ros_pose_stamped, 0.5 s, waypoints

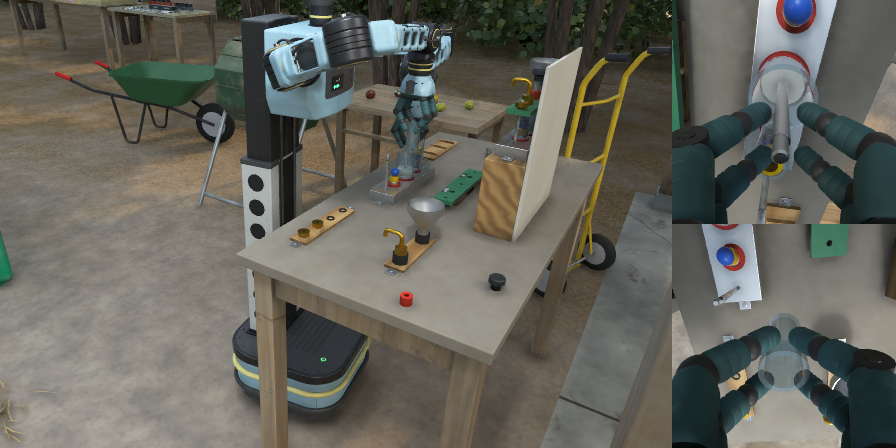R 363 -78 1079, 0 0 -100, 98 -21 0, 5, tips 19 -10 130, 19 11 130, -19 15 130, -19 -16 130. L 304 97 974, 0 0 -100, -100 -2 0, 17, tips 19 16 131, 19 -17 131, -19 -16 131, -19 16 131. Base. Camera 717 -1401 1481, -35 82 -46, 91 41 3
right_pose: {position: {x: 0.3627, y: -0.0785, z: 1.0792}, orientation: {x: 0.779, y: 0.627, z: -0.002, w: 0.000}}
right_gripper: {position: 0.0047}
right_thumb: {thumb_x: 0.0194, thumb_y: -0.0099, thumb_z: 0.1295}
right_index: {index_x: 0.0186, index_y: 0.0110, index_z: 0.1297}
right_middle: {middle_x: -0.0186, middle_y: 0.0154, middle_z: 0.1301}
right_ring: {ring_x: -0.0186, ring_y: -0.0156, ring_z: 0.1303}
left_pose: {position: {x: 0.3042, y: 0.0965, z: 0.9737}, orientation: {x: 0.714, y: -0.700, z: 0.002, w: 0.001}}
left_gripper: {position: 0.0168}
left_thumb: {thumb_x: 0.0188, thumb_y: 0.0165, thumb_z: 0.1307}
left_index: {index_x: 0.0186, index_y: -0.0166, index_z: 0.1307}
left_middle: {middle_x: -0.0186, middle_y: -0.0157, middle_z: 0.1308}
left_ring: {ring_x: -0.0186, ring_y: 0.0157, ring_z: 0.1306}
base: {forward: 0.0000, left: 0.0000, turn_left: 0.000}

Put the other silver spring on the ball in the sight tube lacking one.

right_pose: {position: {x: 0.3626, y: -0.0786, z: 1.0794}, orientation: {x: 0.779, y: 0.627, z: -0.002, w: 0.000}}
right_gripper: {position: 0.0000}
right_thumb: {thumb_x: 0.0190, thumb_y: -0.0057, thumb_z: 0.1278}
right_index: {index_x: 0.0186, index_y: 0.0023, index_z: 0.1261}
right_middle: {middle_x: -0.0186, middle_y: 0.0053, middle_z: 0.1263}
right_ring: {ring_x: -0.0186, ring_y: -0.0044, ring_z: 0.1262}
left_pose: {position: {x: 0.3095, y: 0.1083, z: 1.0296}, orientation: {x: 0.725, y: -0.689, z: -0.001, w: -0.002}}
left_gripper: {position: 0.0298}
left_thumb: {thumb_x: 0.0188, thumb_y: 0.0240, thumb_z: 0.1307}
left_index: {index_x: 0.0186, index_y: -0.0239, index_z: 0.1308}
left_middle: {middle_x: -0.0186, middle_y: -0.0239, middle_z: 0.1309}
left_ring: {ring_x: -0.0186, ring_y: 0.0238, ring_z: 0.1306}
